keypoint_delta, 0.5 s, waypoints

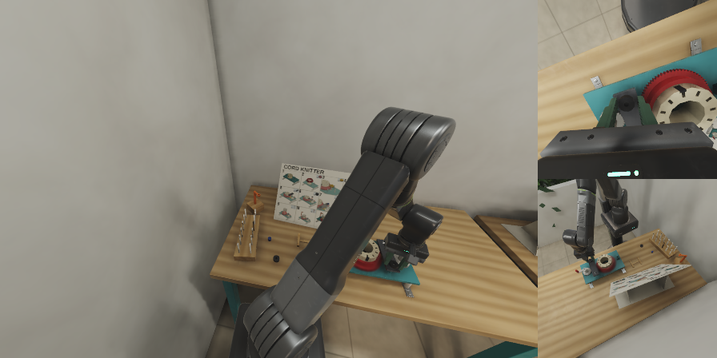R 451 632 371, 1 100 0, -90 0 44, 35. Base. Camera 1562, 0 57 82, 100 0 0

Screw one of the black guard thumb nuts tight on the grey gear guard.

R501500499498500551499500452 B500501500
